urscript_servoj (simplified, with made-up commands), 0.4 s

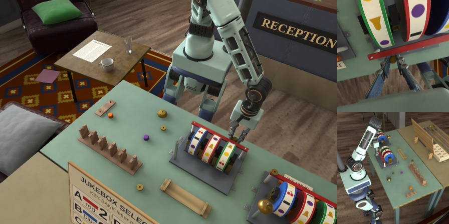R joints -10 42 44 116 -43 41 86, 328 316 85, -2 1 -100, -7 -100 0, 23. Torso joints 425. Base. Camera 941 279 855, -59 -27 -76, -46 88 5
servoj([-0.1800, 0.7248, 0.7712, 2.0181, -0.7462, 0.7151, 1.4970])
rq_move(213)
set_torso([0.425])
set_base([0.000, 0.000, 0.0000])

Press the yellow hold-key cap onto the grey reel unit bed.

servoj([-0.2213, 0.7753, 0.7124, 2.0234, -0.8127, 0.6536, 1.5475])
rq_move(253)
set_base([0.000, 0.000, 0.0002])
